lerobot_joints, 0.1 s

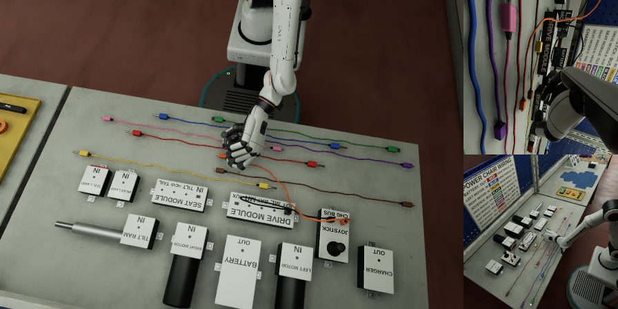R joints -16 19 135 -138 55 72, 613 -37 905, 32 -78 -53, 92 38 -1, 15, tips 25 41 154, 24 93 157, 8 62 105, -14 57 94, -30 55 84. Torso joints 505. Base. Camera 968 47 1790, -37 -6 -93, -18 98 1
{"j1.pos": -16.2, "j2.pos": 18.7, "j3.pos": 135.0, "j4.pos": -138.3, "j5.pos": 54.6, "j6.pos": 71.7, "grip.pos": 11, "thumb_x.pos": 24.5, "thumb_y.pos": 41.2, "thumb_z.pos": 154.3, "index_x.pos": 24.5, "index_y.pos": 92.6, "index_z.pos": 156.6, "middle_x.pos": 8.4, "middle_y.pos": 61.7, "middle_z.pos": 105.5, "ring_x.pos": -14.1, "ring_y.pos": 57.1, "ring_z.pos": 93.9, "little_x.pos": -30.0, "little_y.pos": 55.3, "little_z.pos": 84.3, "t1.pos": 504.8, "forward.pos": 0.0, "left.pos": 0.0, "turn_left.pos": 0.0}

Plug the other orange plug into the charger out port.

{"j1.pos": -15.6, "j2.pos": 20.8, "j3.pos": 135.1, "j4.pos": -140.9, "j5.pos": 55.8, "j6.pos": 73.9, "grip.pos": 11, "thumb_x.pos": 24.4, "thumb_y.pos": 40.6, "thumb_z.pos": 154.1, "index_x.pos": 24.4, "index_y.pos": 91.9, "index_z.pos": 156.4, "middle_x.pos": 8.3, "middle_y.pos": 62.0, "middle_z.pos": 105.9, "ring_x.pos": -14.2, "ring_y.pos": 57.1, "ring_z.pos": 93.1, "little_x.pos": -29.6, "little_y.pos": 55.2, "little_z.pos": 84.4, "t1.pos": 504.8, "forward.pos": 0.0, "left.pos": 0.2, "turn_left.pos": 0.0}
